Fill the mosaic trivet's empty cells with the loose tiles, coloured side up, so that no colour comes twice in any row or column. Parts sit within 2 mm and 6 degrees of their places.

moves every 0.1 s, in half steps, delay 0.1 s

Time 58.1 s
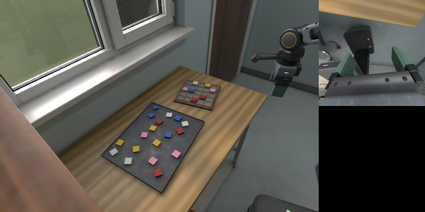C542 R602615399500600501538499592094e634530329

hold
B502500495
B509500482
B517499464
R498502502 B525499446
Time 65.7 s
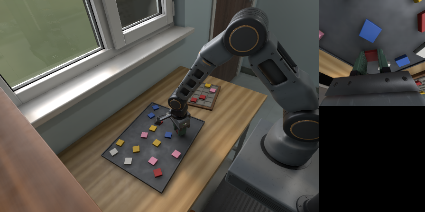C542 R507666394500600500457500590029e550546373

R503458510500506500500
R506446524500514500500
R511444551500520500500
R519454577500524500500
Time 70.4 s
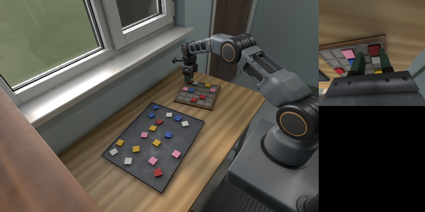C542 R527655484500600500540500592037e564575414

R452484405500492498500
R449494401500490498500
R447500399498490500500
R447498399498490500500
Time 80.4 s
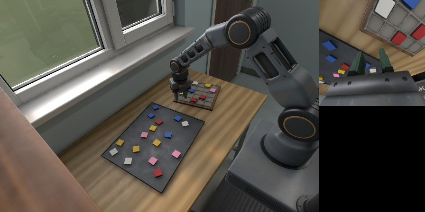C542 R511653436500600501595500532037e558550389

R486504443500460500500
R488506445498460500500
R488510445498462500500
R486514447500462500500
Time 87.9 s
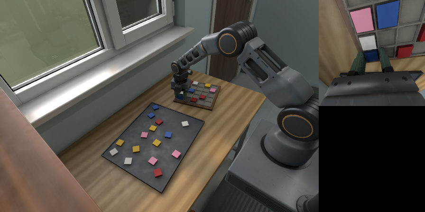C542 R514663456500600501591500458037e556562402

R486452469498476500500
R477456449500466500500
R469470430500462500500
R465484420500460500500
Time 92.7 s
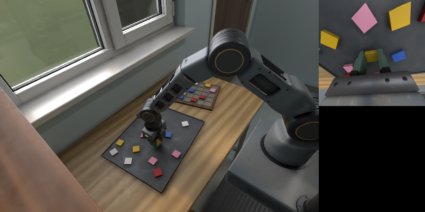C542 R480663380499600500561500579029e540554365

R541450539500496498500
R562460558500494498500
R575476571498492500500
R581490575500494500500
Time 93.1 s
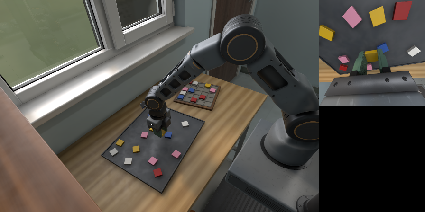C542 R491653391499600500558501582029e549546368

R583500579500494500500
R581500579500492500500
R581500579502492500500
R583500577502494498500
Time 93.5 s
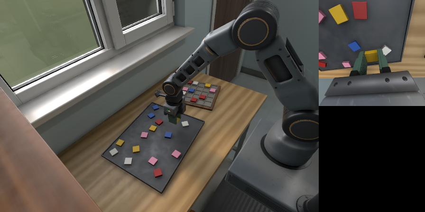C542 R508653407499600500554501584029e558542375

R583500577500494498500
R581500579500494500500
R581502579502494500500
R581502579502492500500
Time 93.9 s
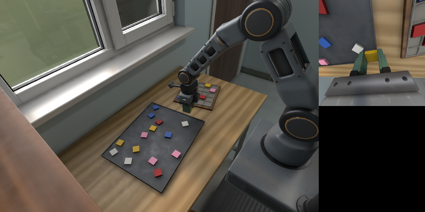C542 R524653421499600499550501586029e566541383

R581502579500492498500
R581504577500494498500
R575508571502494500500
R566512564502494500500
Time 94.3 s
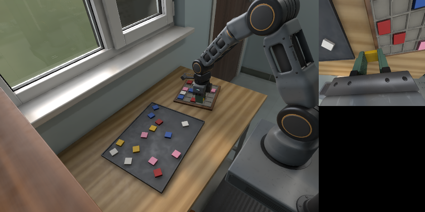C542 R542654439499600499545501589029e573542390

R552514553
R539518540500496498500
R526520524
R513518513
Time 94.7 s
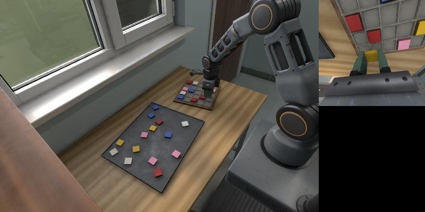C542 R551657447500600499543501590029e576545396

R504510506
hold
hold
R498512498502500500500
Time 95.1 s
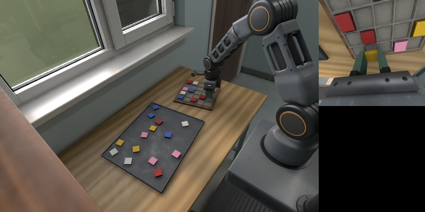C542 R552659448500600500543500590029e576546397

R498524498
R498528500
R500520500
R500514500
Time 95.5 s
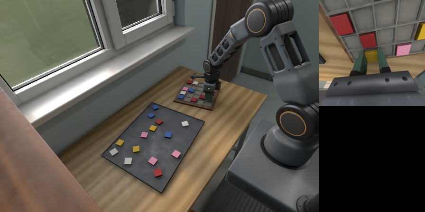C542 R552664448500600500543499590029e574548399

R500508500
hold
R500500500500500500510
R500500500500500500508
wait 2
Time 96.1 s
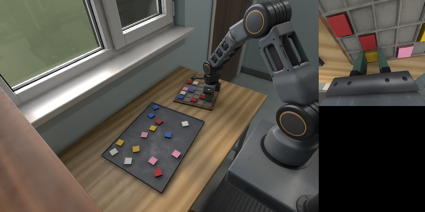C542 R552665448500600501543499590029e574549400

hold
hold
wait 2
R500490500
R498478498
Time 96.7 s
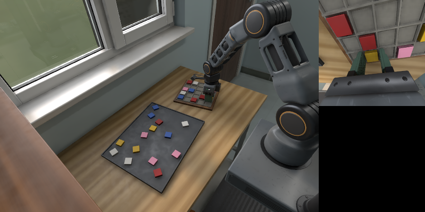C542 R552665448500600501543499590037e574549400

R489462493
R475452486
R450456471
R427468459500500502500
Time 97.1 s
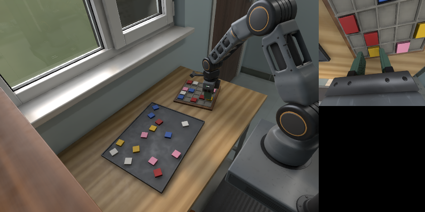C542 R548657446500600501543499590037e574544394

R411482450
R406492448
R404498446
R402502444
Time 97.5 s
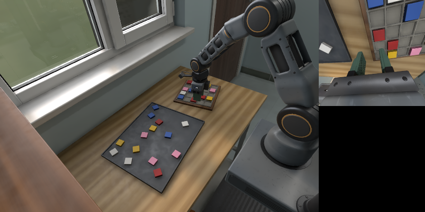C542 R530653436500600501543499590037e566544388

R402500444500502502500
R404500446
R404500446500500502500
R402500446
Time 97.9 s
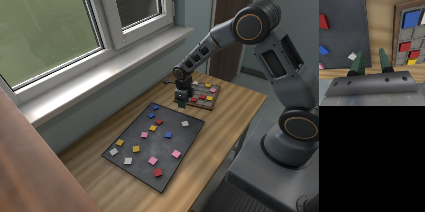C542 R509653424499600501543499590037e556546383

R402500444500500502500
R404500446
R404500446
R402502446500500502500
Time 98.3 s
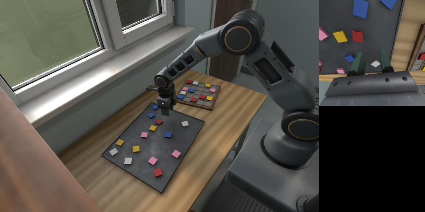C542 R486653411498600502543499590037e546552378

R402502444
R404500444500500504500
R404500446
R404502446
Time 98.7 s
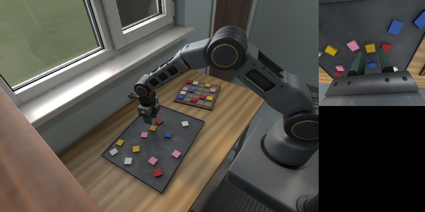C542 R466653399497600502544500590037e536561373

R402504446
R406508446
R415514453500502502500
R425518459
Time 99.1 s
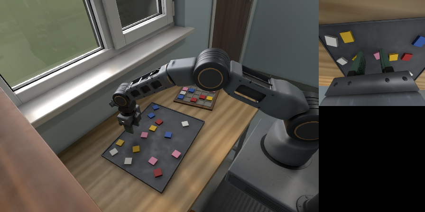C542 R447655388497600502544500590037e526577368

R442522470500500502500
R457526479
R475524488
R488520495500500502500
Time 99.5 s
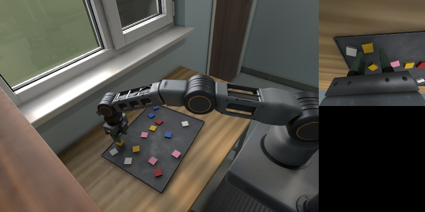C542 R438660383497600502544500590037e521595365

R496510498
hold
hold
hold
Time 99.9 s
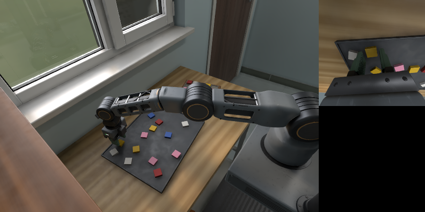C542 R437661383496600502544500590037e521597365

R500510500
R498520500500502500500
R498524500
R500518500
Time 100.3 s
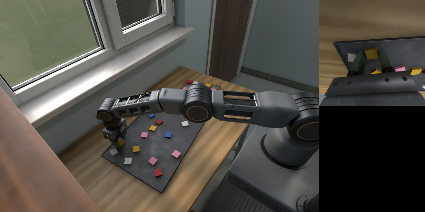C542 R437665383496600502545500589037e521600365

R500512500
hold
R500504500
hold
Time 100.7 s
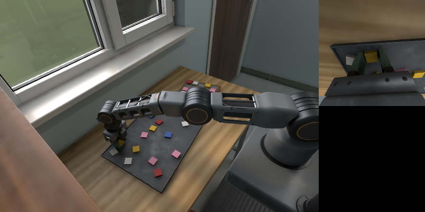C542 R437666383496600502545500589037e521601365

R500500500500500500488
hold
hold
hold
hold
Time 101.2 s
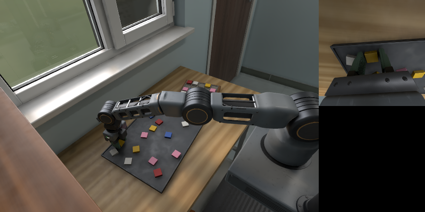C542 R437666383496600502545500589030e521601365

hold
hold
hold
R500498500500500500495
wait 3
R500490500
R502478502
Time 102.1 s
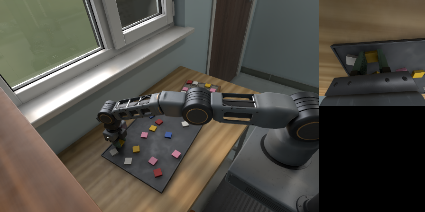C542 R437665383496600502545500589029e521601365

R511460507
R521450517
R542448535
R566460554
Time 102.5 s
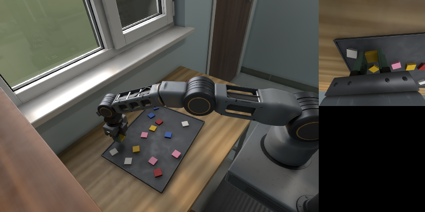C542 R441656386496600502545500589029e523586367

R580476565
R587490568
R589500568
R589500570500498500500
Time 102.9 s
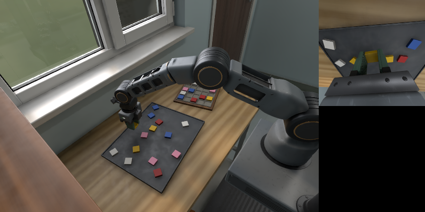C542 R458653400495600502545500589029e533567373

R589500570
R589500570
R587500568
R587500570
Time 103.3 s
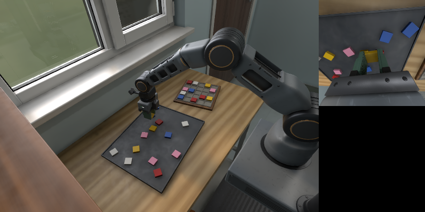C542 R479653417495600502544500590029e542558380

R587500570
R587500570500498498500
R587500570
R585500571
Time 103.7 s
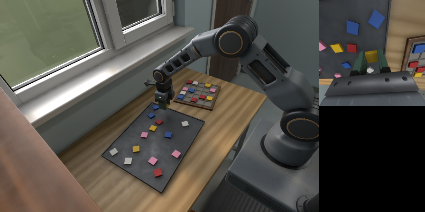C542 R495654430495600502543500590029e551554387

R585502569
R585504567
R576508561
R568510556
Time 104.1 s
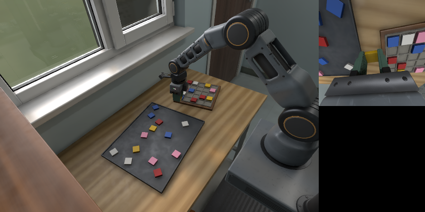C542 R514655445496600502543500590029e559552393

R555516544
R542518535
R526518522
R513516511
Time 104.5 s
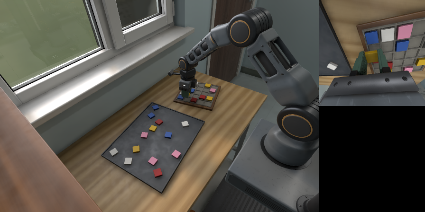C542 R522658451496600502543500590029e562554398

R504510504
R502504500500498500500
hold
hold
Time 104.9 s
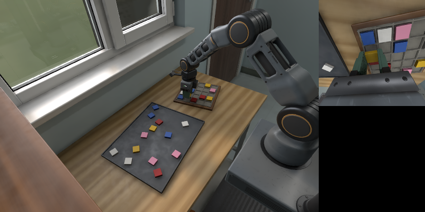C542 R522659452496600502542500591029e562555399

R498510498
R498520498
R500524498
R500518500502498502500
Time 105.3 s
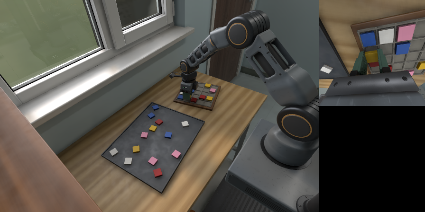C542 R522663452496600502542500591029e561556400

R500512500
R500506500500500500500
hold
R500502500500500500510
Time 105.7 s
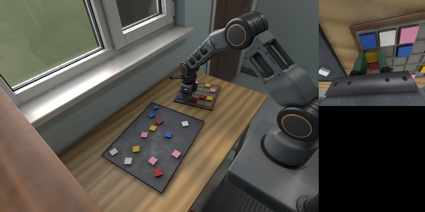C542 R522664452495600502542500591029e561557400

R500502500500500500508
hold
hold
hold
hold
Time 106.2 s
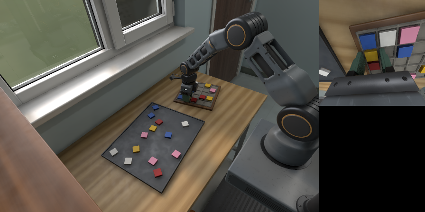C542 R522664452495600502542500591039e561557400

hold
hold
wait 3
R500488500
R500474496500502500500
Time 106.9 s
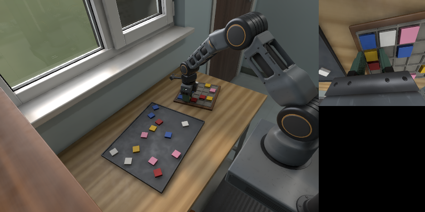C542 R522664452495600502542500591037e561557400

R499460484500514500500
R496454470498528498500
R491460452498536498500
R488472441498538498500
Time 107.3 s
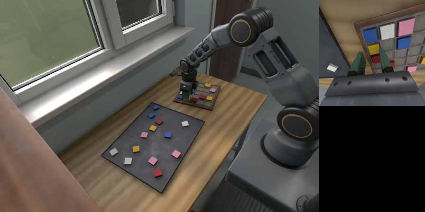C542 R521655446496600502557500582037e563550394

R488486433498538498500
R487494431496538498500
R487498429496538498500
R487498429498538498500
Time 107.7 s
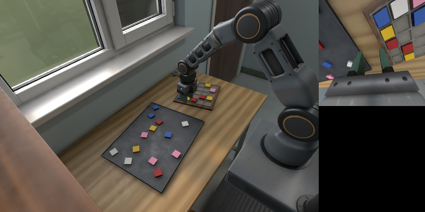C542 R519653433498600501575501566037e562545387

R489502431498538498500
R487504431498538500500
R487510431498538500500
R488514433498536498500
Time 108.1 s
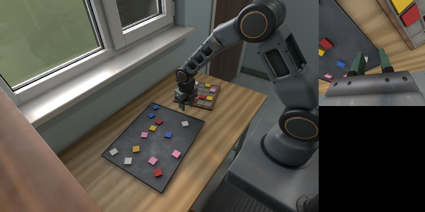C542 R516654419498600501590501544037e561542380

R490522443498534498500
R491528454498530498500
R496530470498522500500
R497524486500514500500
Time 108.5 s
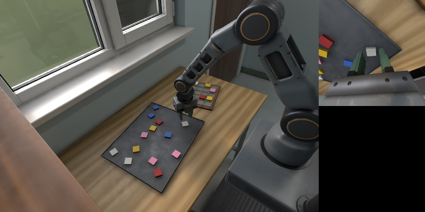C542 R514660407500600500598500520037e557543377

R500514496
hold
hold
hold
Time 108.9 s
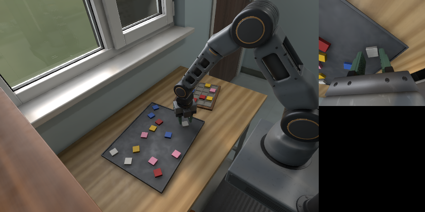C542 R514661406500600500598500518037e556544378

R502510498
R502520496500502500500
R502524496
R502518498
R502512500
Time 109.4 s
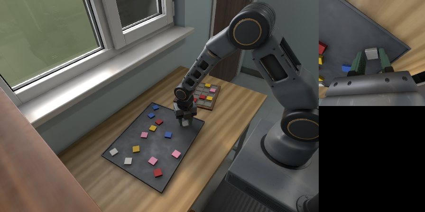C542 R514665406500600500599500517037e554546379

R500508500
hold
hold
R500498500500500500488
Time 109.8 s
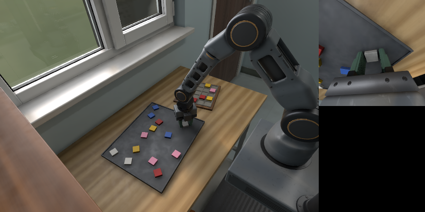C542 R514666406500600500599500517037e554547379

hold
hold
hold
hold
hold
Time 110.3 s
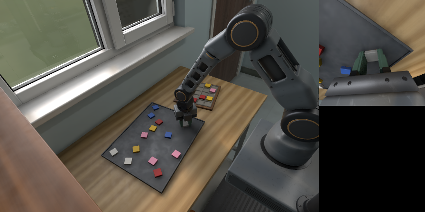C542 R514666406500600500599500517029e554546379

R500500500500500500495
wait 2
R500490500
R502476502
R509460507500508500500
R517450517500516500500
R534452536500524500500
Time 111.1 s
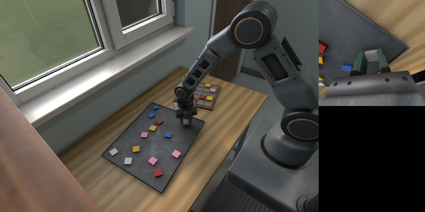C542 R515660407500600500599500513029e558542377

R554460553500530500500
R566476566500532500500
R573490573500534498500
R575500575500534498500
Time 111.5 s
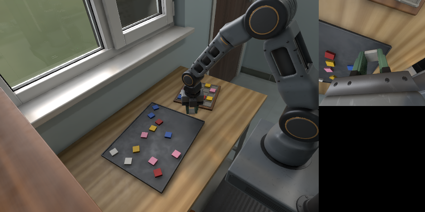C542 R527653418499600500600501492029e567539381

R573504573500532500500
R566506566500530500500
R558510558500526498500
R547516547502522498500
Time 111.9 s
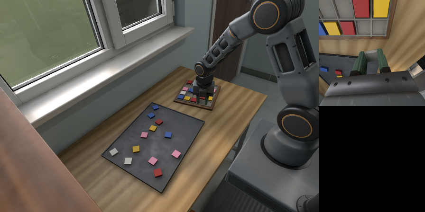C542 R543654434500600499595500467029e573541388

R536520536502518500500
R522520523500512500500
R511518511500506500500
R504512504
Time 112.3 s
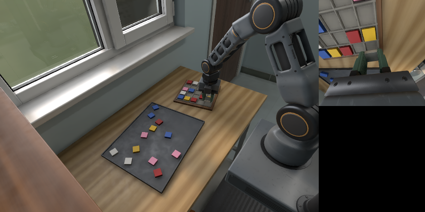C542 R548658439500600499591500459029e574543392

hold
R500500500
hold
R500502500
R498510500500502500500
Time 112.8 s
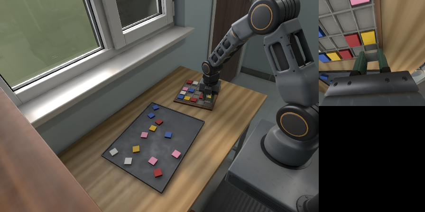C542 R548659440500600500591500458029e574543393

R498520500
R498524500500502500500
R500520500
R500512500
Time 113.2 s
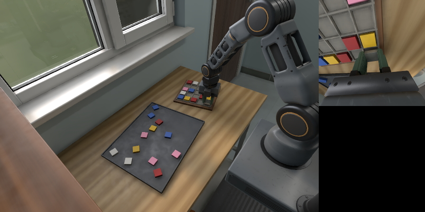C542 R548664440500600500590500457029e573546395

R500506500
hold
R500500500500500500510
R500500500500500500508
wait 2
